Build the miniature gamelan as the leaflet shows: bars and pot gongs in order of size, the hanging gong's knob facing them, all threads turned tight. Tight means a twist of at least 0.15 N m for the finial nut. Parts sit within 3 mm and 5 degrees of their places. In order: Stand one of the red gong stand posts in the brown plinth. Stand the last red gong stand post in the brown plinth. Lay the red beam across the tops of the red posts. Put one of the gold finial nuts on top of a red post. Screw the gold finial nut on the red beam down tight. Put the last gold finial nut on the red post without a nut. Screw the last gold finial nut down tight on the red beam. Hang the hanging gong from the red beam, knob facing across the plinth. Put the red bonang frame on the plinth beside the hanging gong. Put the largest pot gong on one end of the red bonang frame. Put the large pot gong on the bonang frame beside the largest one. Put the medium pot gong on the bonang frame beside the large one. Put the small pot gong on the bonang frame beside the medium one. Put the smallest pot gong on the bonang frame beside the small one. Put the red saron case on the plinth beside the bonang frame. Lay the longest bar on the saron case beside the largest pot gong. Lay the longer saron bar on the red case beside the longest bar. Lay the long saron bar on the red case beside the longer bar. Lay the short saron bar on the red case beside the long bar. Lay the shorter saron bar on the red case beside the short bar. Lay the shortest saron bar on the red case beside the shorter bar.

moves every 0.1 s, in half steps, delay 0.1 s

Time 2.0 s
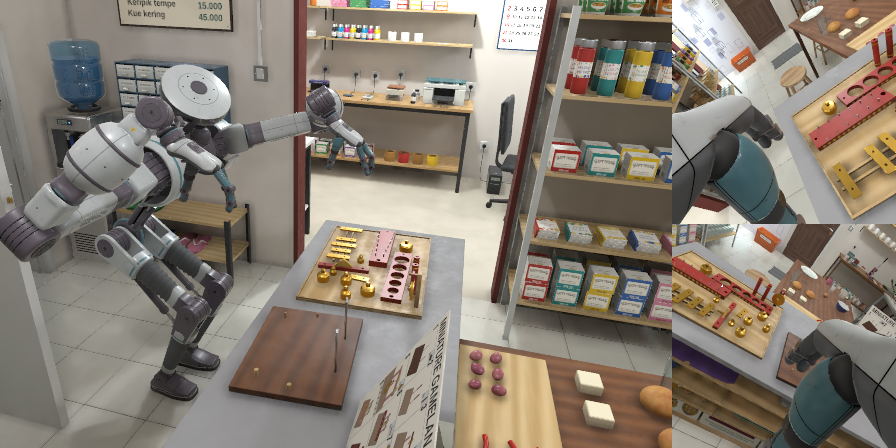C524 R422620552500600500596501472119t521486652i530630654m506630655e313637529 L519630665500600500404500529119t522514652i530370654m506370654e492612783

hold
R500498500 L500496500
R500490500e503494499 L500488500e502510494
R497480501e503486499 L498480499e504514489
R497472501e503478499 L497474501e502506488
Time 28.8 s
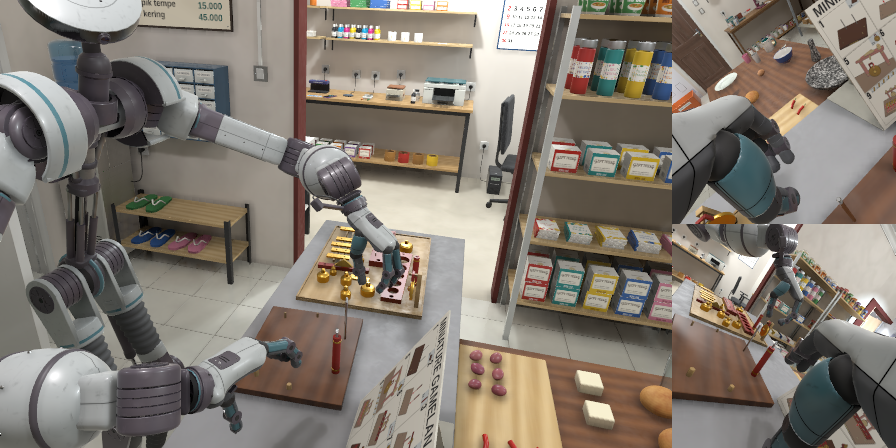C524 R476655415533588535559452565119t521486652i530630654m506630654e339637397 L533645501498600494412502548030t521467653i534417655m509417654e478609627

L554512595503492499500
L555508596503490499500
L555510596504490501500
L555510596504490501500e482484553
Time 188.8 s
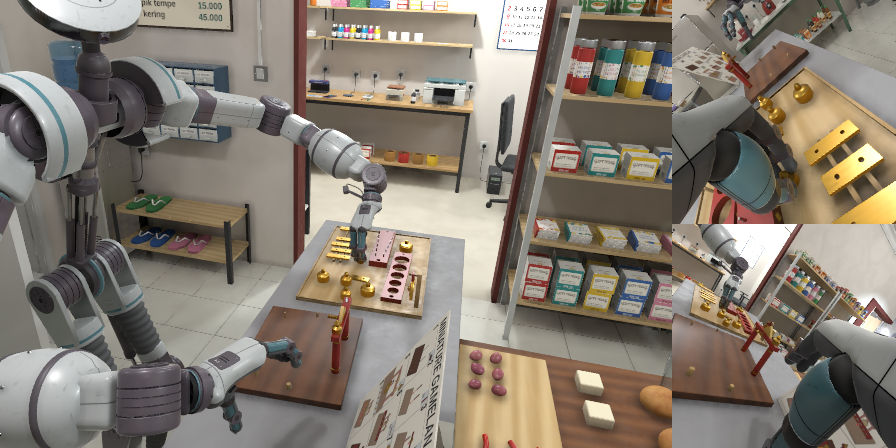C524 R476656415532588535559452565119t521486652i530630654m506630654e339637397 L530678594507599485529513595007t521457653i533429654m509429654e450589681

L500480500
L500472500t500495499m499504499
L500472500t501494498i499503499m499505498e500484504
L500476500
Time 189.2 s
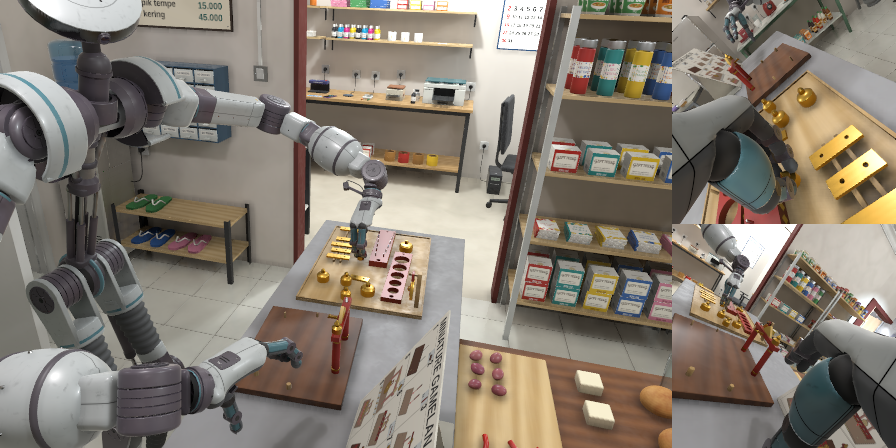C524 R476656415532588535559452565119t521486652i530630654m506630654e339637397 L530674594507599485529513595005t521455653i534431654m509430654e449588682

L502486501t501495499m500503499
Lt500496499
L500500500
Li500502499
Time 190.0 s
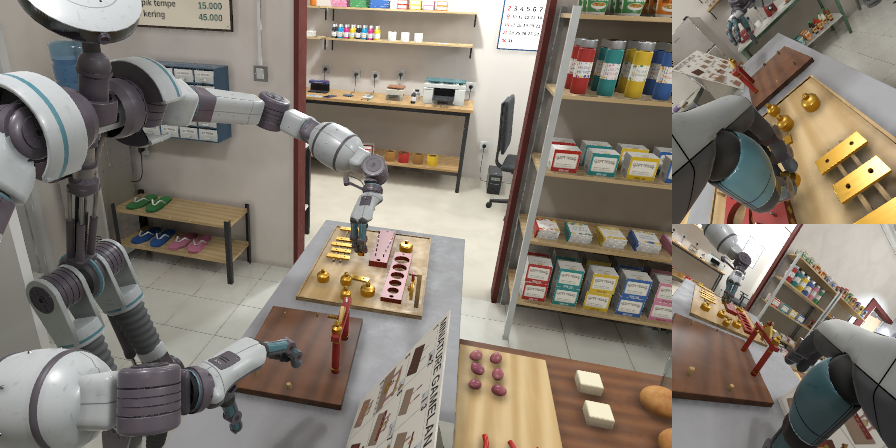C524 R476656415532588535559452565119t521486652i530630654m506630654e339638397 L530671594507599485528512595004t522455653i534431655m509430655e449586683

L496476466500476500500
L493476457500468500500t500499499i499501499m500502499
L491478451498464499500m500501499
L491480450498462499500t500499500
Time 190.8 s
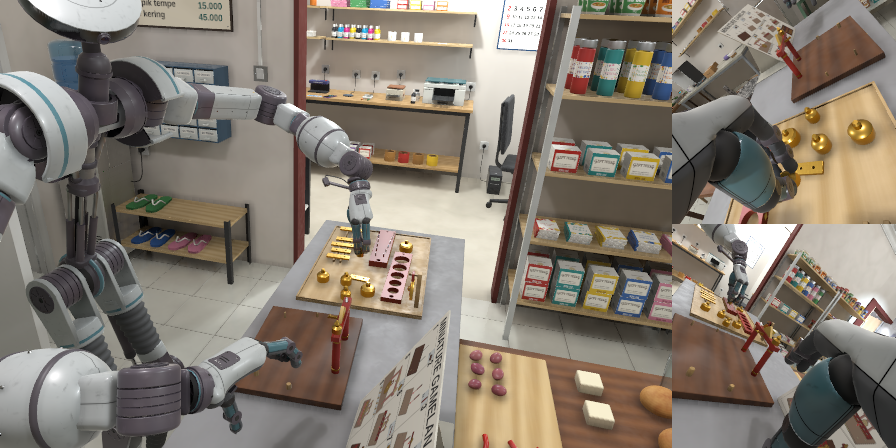C524 R476656415532588535559452565119t521486652i530630654m506630654e339637397 L527663577512599491484511598005t522455653i534431655m509430655e446580686

L490488449498464499500t500498499
L491486450499464497500m500502499e510514491
L492486448501464498500t500499500i500501500e512526485
L492488448500464500500
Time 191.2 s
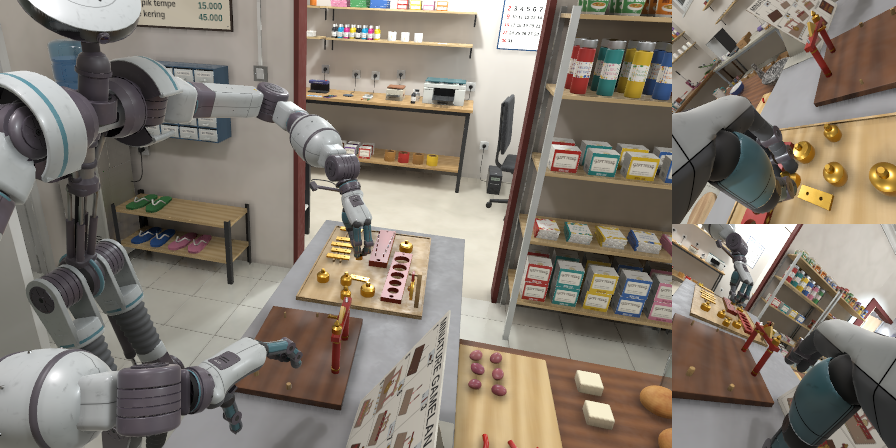C524 R476656415532588535559452565119t521486652i530630654m506630654e339638397 L525660565514599494455512589004t521456653i534431655m509431655e449581684

L495482447501464498500t500499500
L492488448501462498500
L495486447501462498500
L495486447501462498500m500501500
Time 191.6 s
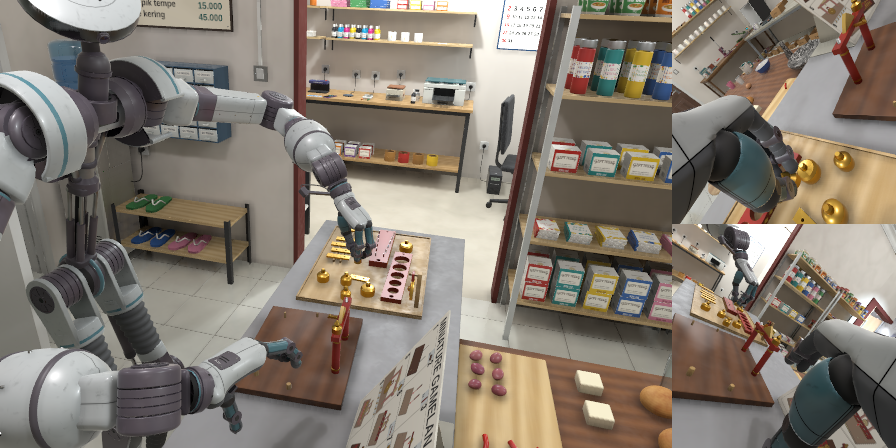C524 R476656415532588535559452565119t521486652i530630654m506630654e339637397 L524657555515599498435511575005t521456653i534432655m509431655e453586679

L493488446501462498500
L493488446501462498500e545528442
L493486446503462499500m500501499
L495486447503462499500
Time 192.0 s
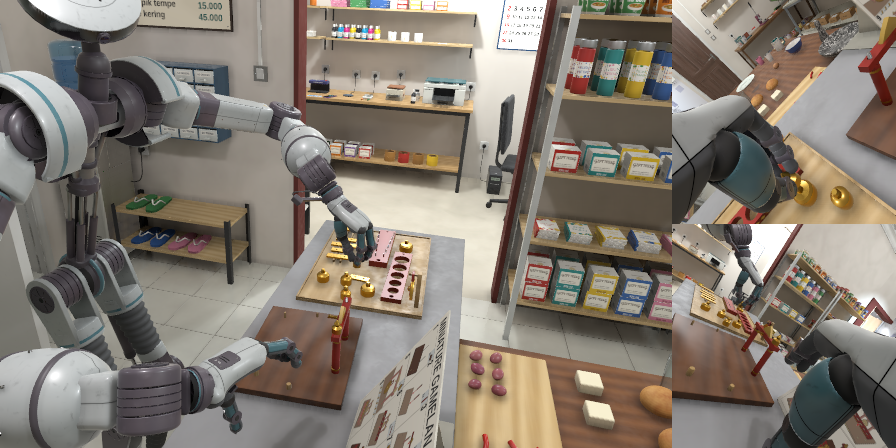C524 R476656415532588535559452565119t521486652i530630654m506630654e339637397 L522655544515599501417512554005t521456653i534431655m509431655e461592669

L493486446503462499500
L492486448503462499500
L492486448503464499500
L493488446502464501500e545516406
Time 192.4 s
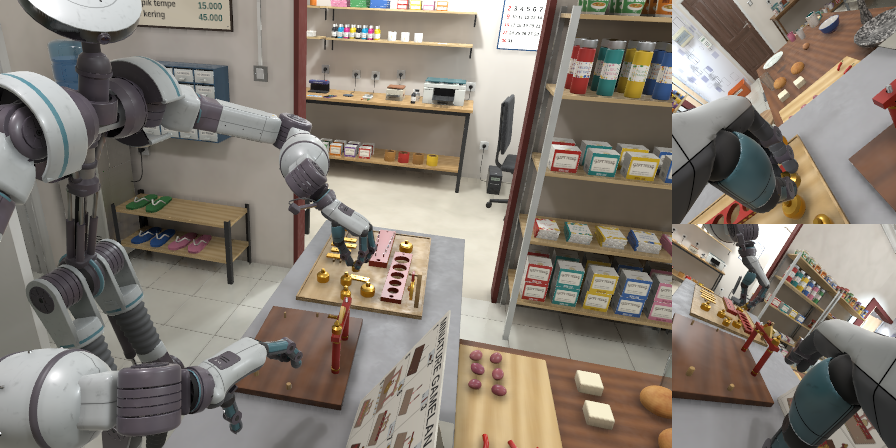C524 R476656415532588535559452565119t521486652i530630654m506630654e339637397 L521651531514599506404512526005t521456653i534431655m509430655e473600648

L493488446502462501500e547500400
L493486446504462500500e543502399
L492488448504462500500e535512396
L493488446502462501500e527516395
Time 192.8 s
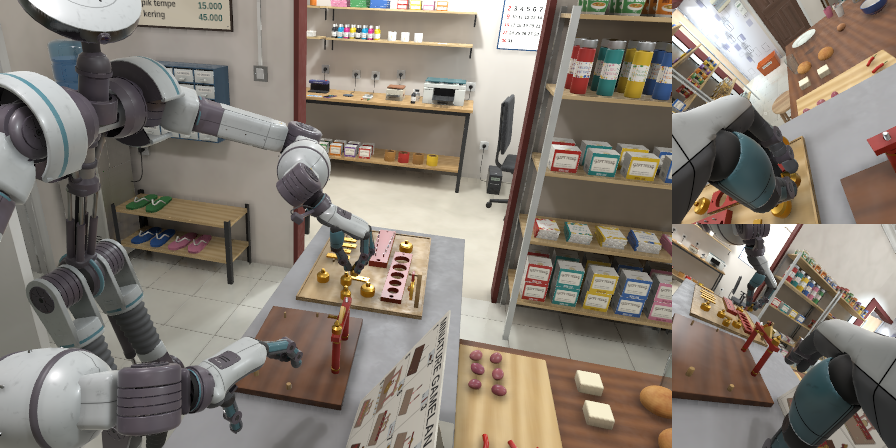C524 R476656415532588535559452565119t521486652i530630654m506630654e339637397 L519648520511599510401512498005t521456653i534431655m509430655e481602627

L495486447502462501500e521514395
L492488448504462501500e522494397
L492492448504464501500e533446401
L494490448502466501500e542398407
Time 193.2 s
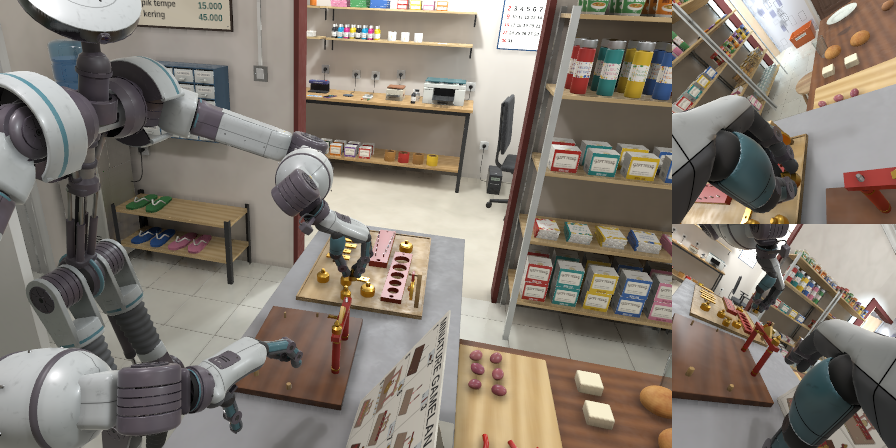C524 R476656415532588535559452565119t521486652i530630654m506630654e339637397 L518646510508599512404511473005t521456653i534431655m509430655e484603611

L495486451502466501500e536382407
L495490451502464501500e524394404
L494488448502464501500e512410402
L493494450501466503500e503432407
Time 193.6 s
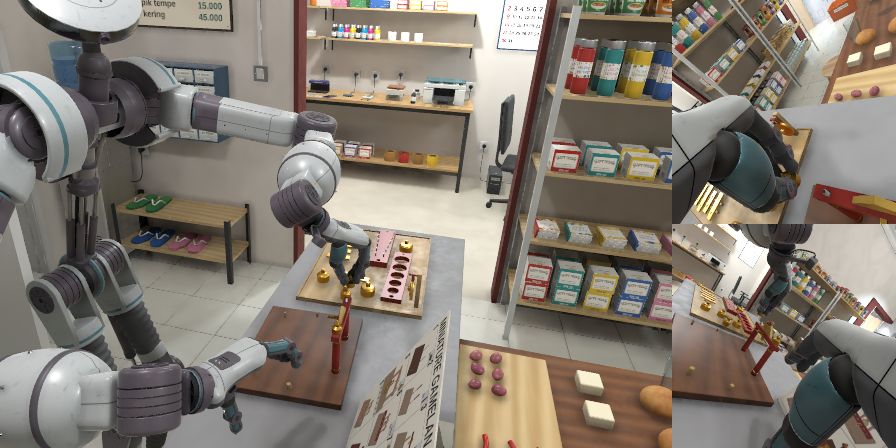C524 R476656415532588535559452565119t521486652i530630654m506630654e339637397 L516644498504599515416512447005t521456653i534431655m509430655e492577586

L495498457499470502500e498450422
L497506473500482500500e496470449
L499510487500492500500e497484473
L499508497e499494491
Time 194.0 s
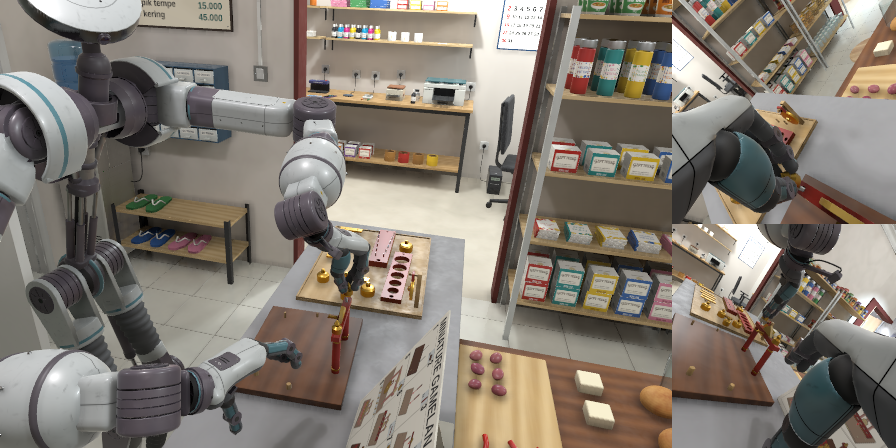C524 R476656415532588535559452565119t521486652i530630654m506630654e339637397 L515644490501599516427511433005t521456653i534431655m509430655e491570575

hold
hold
hold
L499504502497500501500e502494507
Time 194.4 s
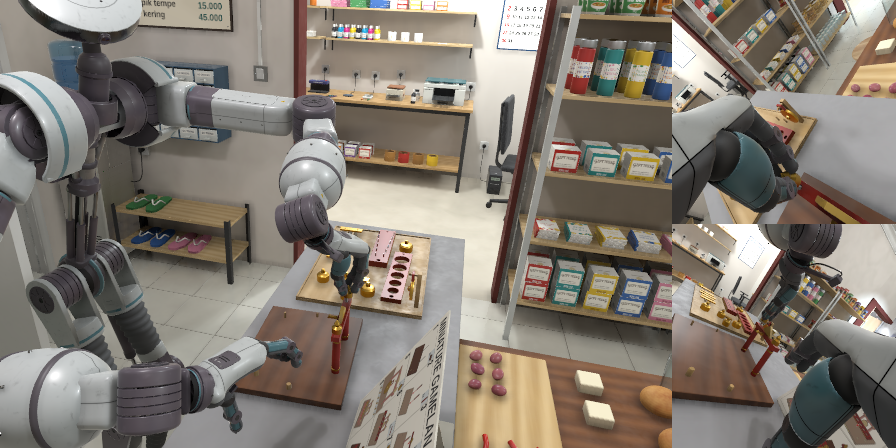C524 R476656415532588535559452565119t521486652i530630654m506630654e339638397 L515645490500599515428511432005t521456653i534431655m509430655e491569574

L499506504494500504500e501488513
L499504504495500502500
hold
hold
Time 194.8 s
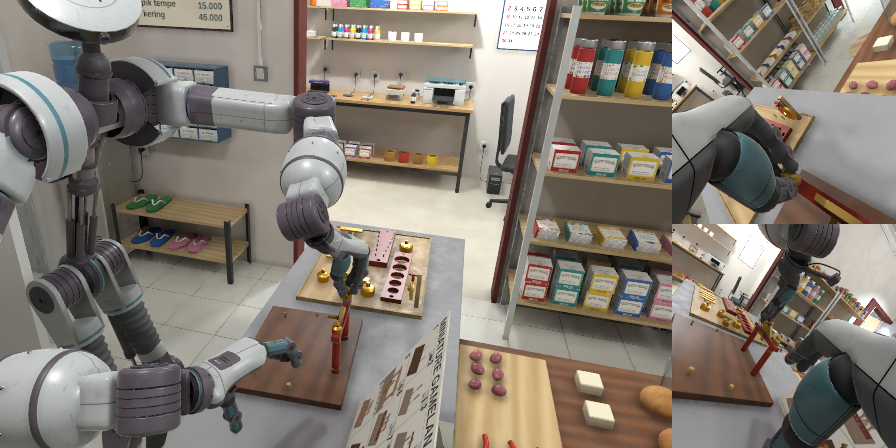C524 R476656415533588535559452565119t521486652i530630654m506630654e339637397 L515646490499599513428508432005t521456653i534431655m509430655e491568575

hold
hold
hold
L500502500497500501500e501490503
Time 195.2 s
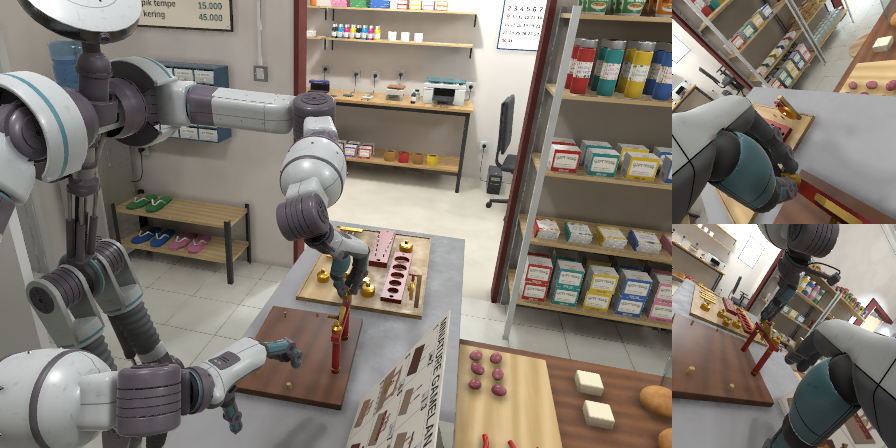C524 R476656415532588535559452565119t521486652i530630654m506630654e339637397 L514646490499599513428508432005t521456653i534431655m509430655e491568576

Le501482503
L502502501e500480500
L500504500e499482497
L500506500e499490497
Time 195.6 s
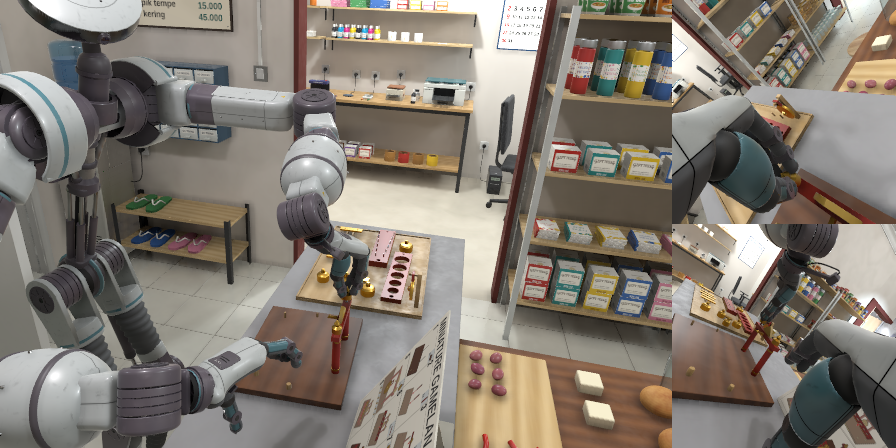C524 R476656415532588535559452565119t521486652i530630654m506630654e339637397 L514647491499599511427507432005t521456653i534431655m509430655e491565575

L500508500499500502500
L500508500
hold
L500502500
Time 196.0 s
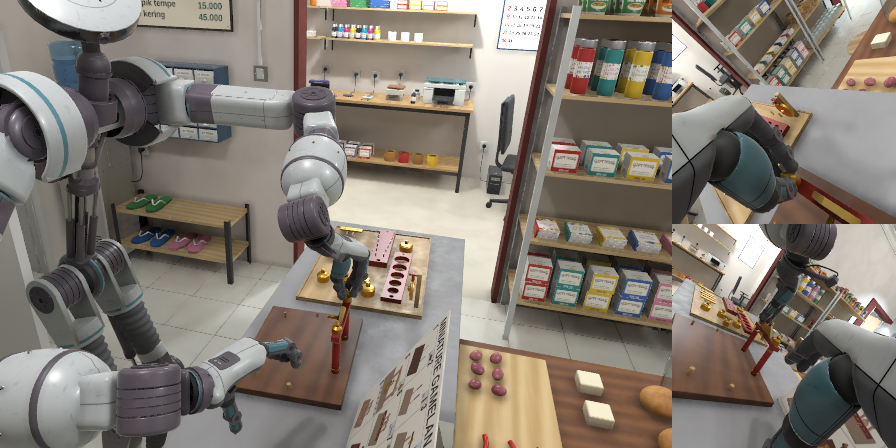C524 R476656415532588535559452565119t521486652i530630654m506630654e339637397 L514648491498599511427506431005t521456653i534432655m509430655e491564575

hold
hold
L500504500500516500500
L500506500500536500500e502462516
L500506500500560500500e502436533
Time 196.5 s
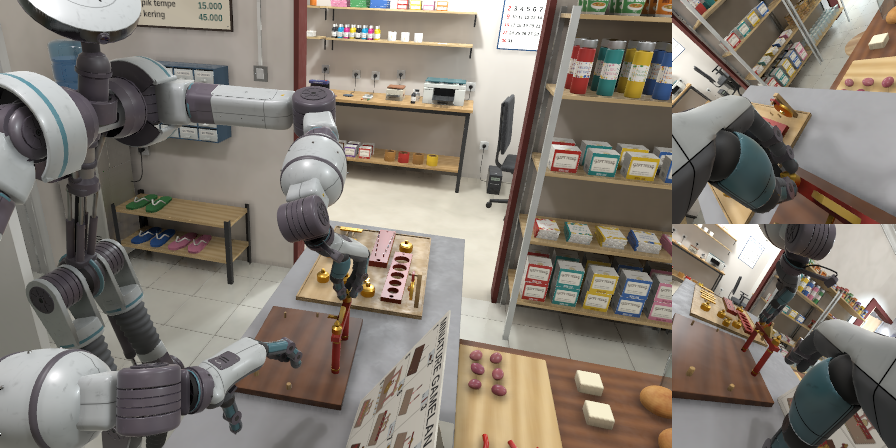C524 R476656415532588535559452565119t521486652i530630654m506630654e339638397 L514648491499599511422506438005t521456653i534432655m509430655e491561577

L499506502498578499500
L499506502497588501500
L499506502499590502500
L499506504499592502500
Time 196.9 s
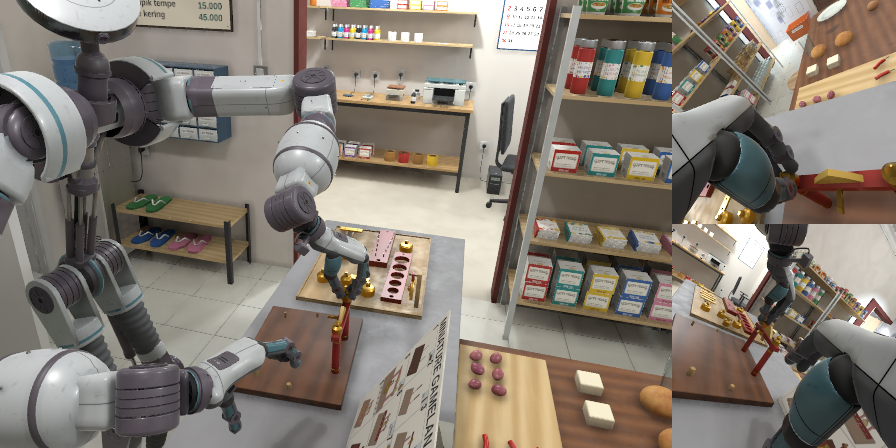C524 R475656415532588536559452565119t521486652i530630654m506630654e339638397 L514649491505599510402506482005t521456653i534432655m509430655e492553587

L500506504497592501500e493486602
L500506504497590501500
L500506504497590501500e485484589
L500506504497592501500
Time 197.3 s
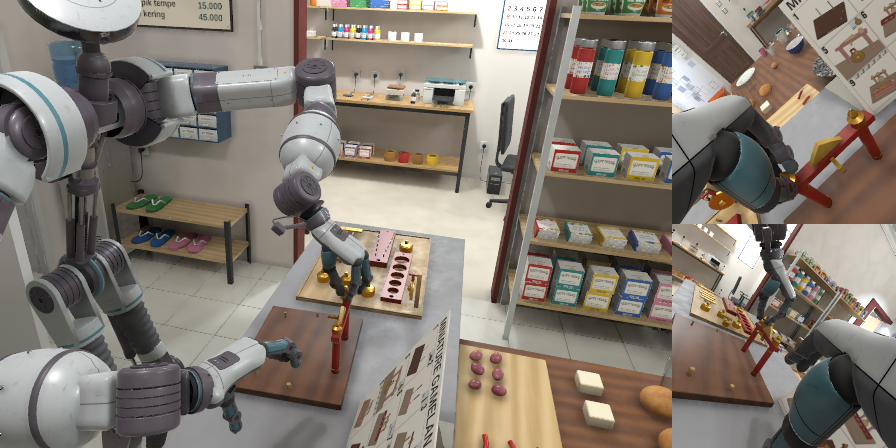C524 R476656415533588535559452565119t521486652i530630654m506630654e339638397 L514648491510599506412506547005t521457653i534432655m509430655e491550607

L500506504497586501500e485460544
L503506503497562503500
L504506501497536501500
L502506501499522502500
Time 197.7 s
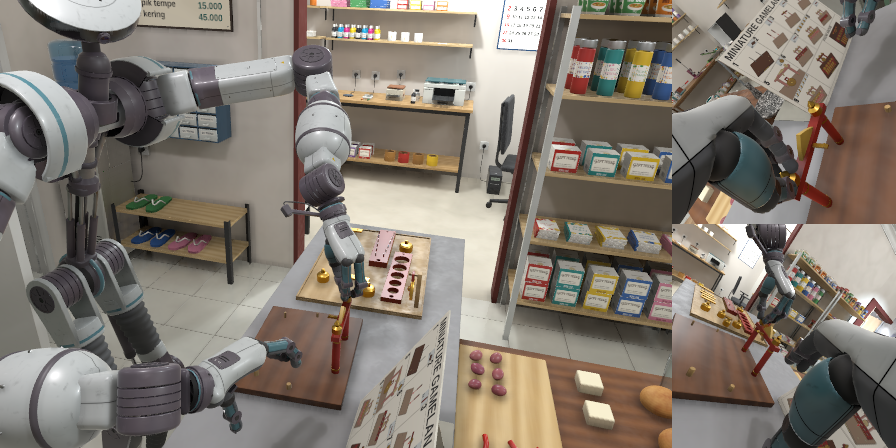C524 R476656415532588535559452565119t521486652i530630654m506630654e339637397 L514648491511599498453507588005t522456653i534431655m509430655e488542616

L502506501499518502500
L502506501500520500500
L500506500502520501500
L500506500502520501500
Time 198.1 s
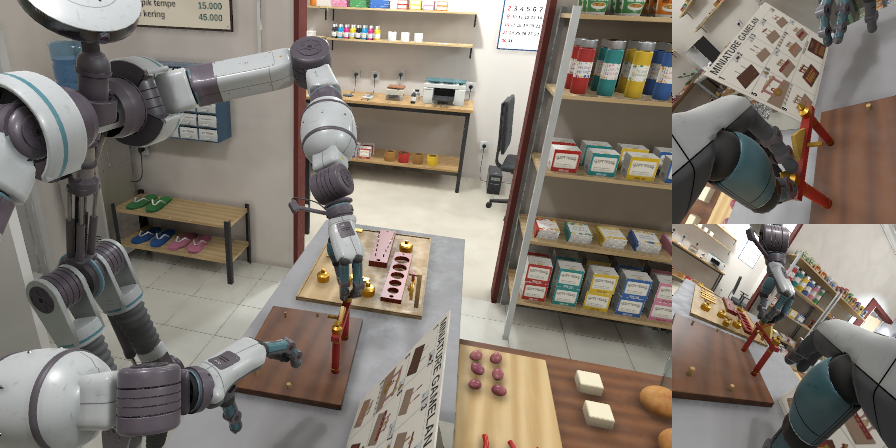C524 R476656415532588535559452565119t521486652i530630654m506630654e339637397 L514648491510599496469507595005t521456653i534431655m509430655e487533613

L497508501501520503500e493446452
L499508502499520502500e489442444
L503508499501518498500e499490480
L503506499501518498500
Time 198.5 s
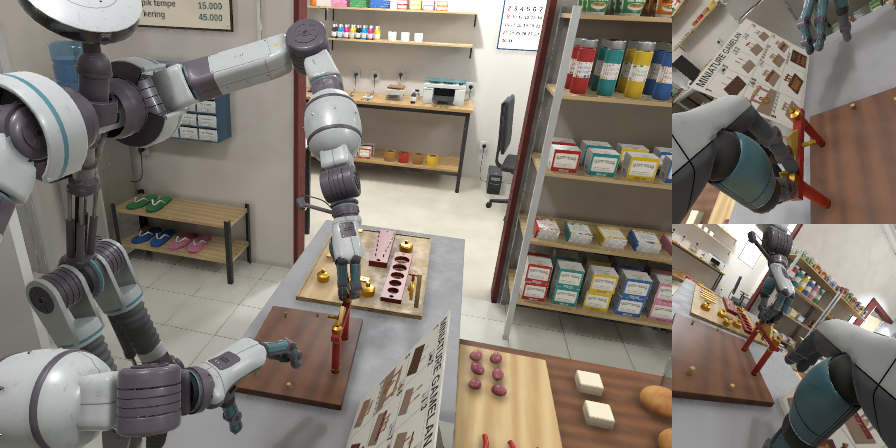C524 R476656415532588535559452565119t521486652i530630654m506630654e339637397 L514648491509599494484507598005t521457653i534432655m509430655e485524605

L504508501500520500500
L503508503499522502500
L503506503499522502500
L502506501500522500500
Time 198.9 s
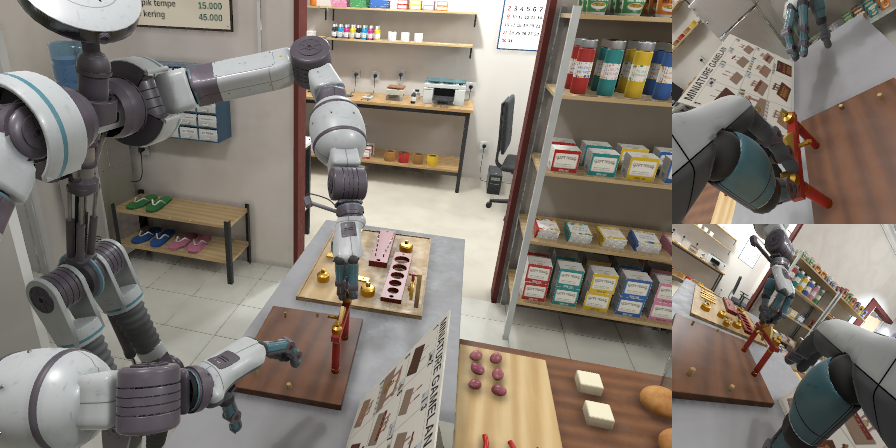C524 R476656415532588535559452565119t521486652i530630654m506630654e339637397 L515648491509599493496507600006t522457653i534431655m509430655e488539616

L502506501500522500500
L502508501500522500500
L502508501499524502500
L502508501502542501500e505568498
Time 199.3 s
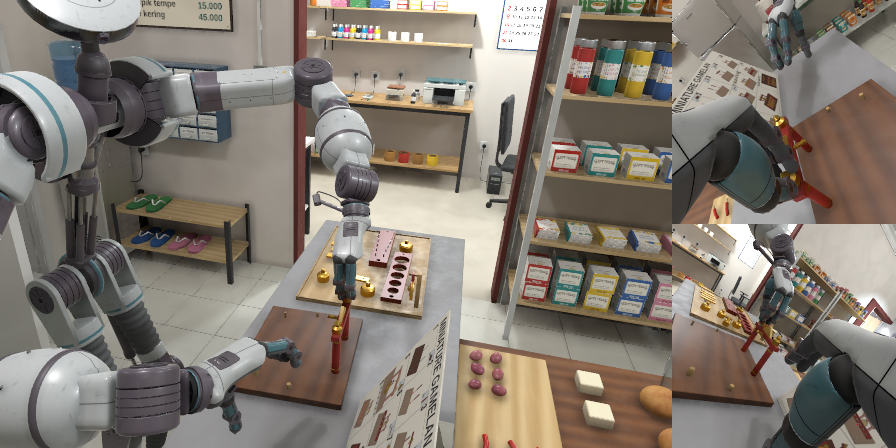C524 R476656415532588535559452565119t521486652i530630654m506630654e339637397 L515648491508599492512507599006t522457653i534431655m509430655e489553621

L502508501502558501500e507576481
L502508501499570502500e508582462
L504508500499582502500e509572437
L504508500502588501500e513550411
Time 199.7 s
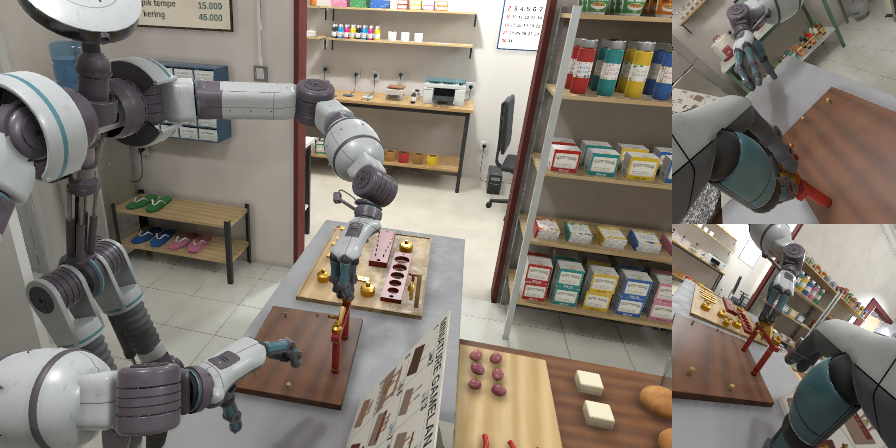C524 R476656415532588535559452565119t521486652i530630654m506630654e339637397 L515648491504599489549507587006t522456653i534431655m509430655e490568618

L503508499502590501500e513528394
L503508497502592501500e508514383
L503508497502592501500e504506377
L501508496503590499500e498496375
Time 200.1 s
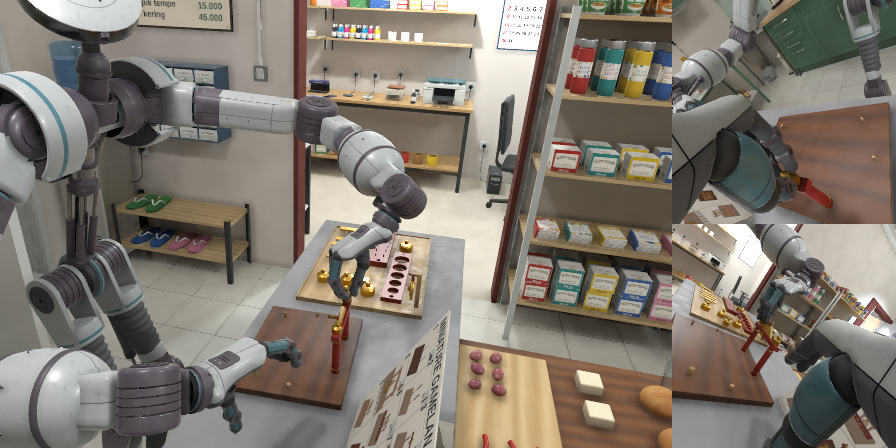C524 R476656415532588535559452565119t521486652i530630654m506630654e339637397 L515648491495599488595508529006t522456653i534431655m509430655e492575592

L501506496504590500500e492484379
L501506498504574500500
L501506498504540500500
hold
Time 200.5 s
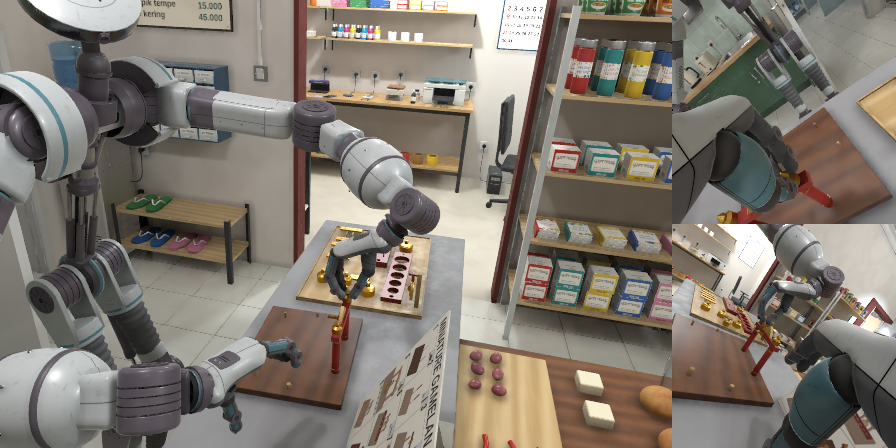C524 R476656415532588535559452565119t521486652i530630654m506630654e339637397 L515649491490599492597508477006t522457653i534431655m509430655e491573576

hold
hold
L500502500t500499500i499500500m500501500
L500498500t500501500i500497500m500497500
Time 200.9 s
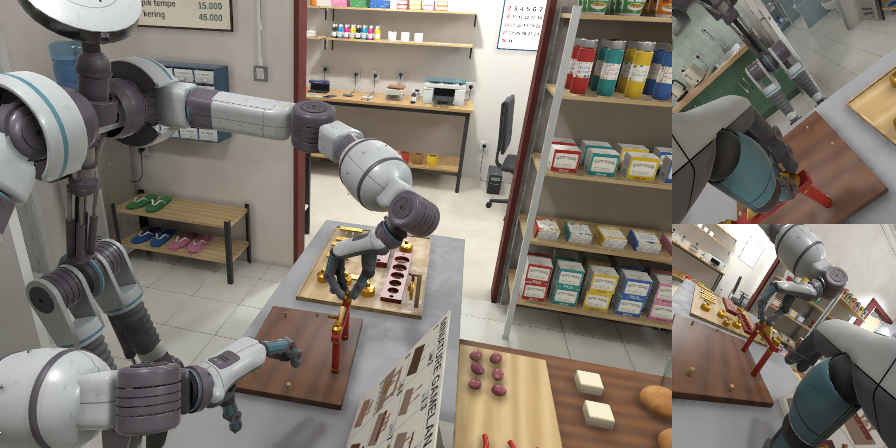C524 R476656415532588535559452565119t521486652i530630654m506630654e339637397 L515648491490599494596508472006t522457653i534431655m509430655e491573573

Lt500504500i500493500m500494500
L499498502500492500500t500505500i500493500m500492500
L499500502501456498500i500494500e507498550
L499502502501416498500e509498595
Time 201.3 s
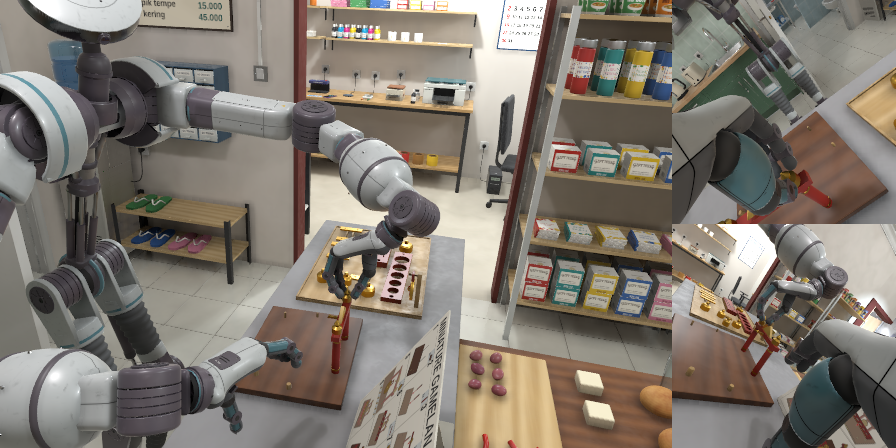C524 R476656415532588535559452565119t521486652i530630654m506630654e339638397 L515648490491599493597508478017t521461653i534424655m509424655e491572578

L500500506501394498500
L500498506500390500500e499494637
L498500506499390502500e494482633
L496498500497392501500
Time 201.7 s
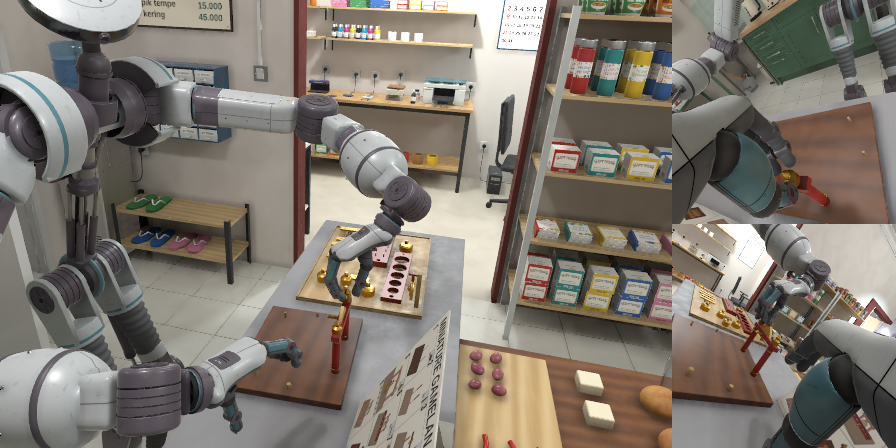C524 R476656415533588535559452565119t521486652i530630654m506630654e339637397 L515648491498600493590505543019t521462653i534422655m509422655e492571597

L496498499497404501500e488462600
L498498499497416501500
L498498499498426499500e489432545
L497498501498440499500
